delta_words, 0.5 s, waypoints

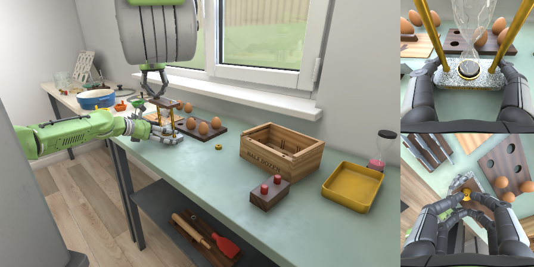R -177 211 815, 0 100 1, 99 0 16, 9, tips 19 -13 144, 18 12 145, -18 5 143, -18 -5 143. L -160 360 791, 66 42 62, 69 0 -73, 102, tips 18 63 149, 18 -55 151, -18 -72 146, -18 79 143. Base. Camera 390, -2 43 90, 100 4 0

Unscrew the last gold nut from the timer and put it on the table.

R right 10 down 2 away 6 tipnear 1 ccw 37 close 9t499501499i500493496m500499498r500501498 L right 1 tipaway 0 close 15t500495501i500516501m500525506r500467509 B500500500
